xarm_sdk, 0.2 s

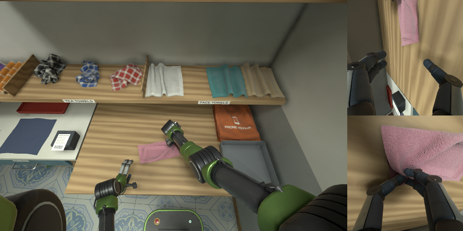R 569 15 30, -2 26 -96, -39 89 25, 0, tips 0 -8 143, 12 6 144, -12 4 146. L 369 242 125, 80 -12 -58, -58 9 -81, 78, tips 0 49 145, 12 -47 146, -12 -47 146. Base. Head 0 54. Camera 105 1 1002, 58 0 -81, 0 -100 0
right.set_servo_cartesian([568.7, 15.1, 30.0, 165.5, 5.1, -157.7])
right.set_gripper_position(0)
right.move_thumb(0.0, -7.6, 143.0)
right.move_index(11.5, 5.8, 144.4)
right.move_middle(-11.5, 4.5, 145.6)
left.set_servo_cartesian([369.4, 241.9, 125.3, -125.8, 0.0, -98.8])
left.set_gripper_position(529)
left.move_thumb(0.0, 48.5, 145.3)
left.move_index(11.5, -47.0, 146.5)
left.move_middle(-11.5, -47.1, 146.4)
base.move(0.0, 0.0, 0.0)
head.move(0.0, 54.5)

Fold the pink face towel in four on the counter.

right.set_servo_cartesian([567.2, 11.1, 32.8, 166.3, 7.1, -151.2])
right.move_thumb(0.0, 20.3, 124.3)
right.move_index(11.5, -15.2, 132.7)
right.move_middle(-11.5, -19.9, 131.1)
left.set_servo_cartesian([369.4, 241.5, 125.4, -125.7, 0.0, -98.8])
left.set_gripper_position(532)
left.move_thumb(0.0, 48.8, 145.3)
left.move_index(11.5, -47.4, 146.5)
left.move_middle(-11.5, -47.7, 146.1)
base.move(0.1, -0.1, 0.0)
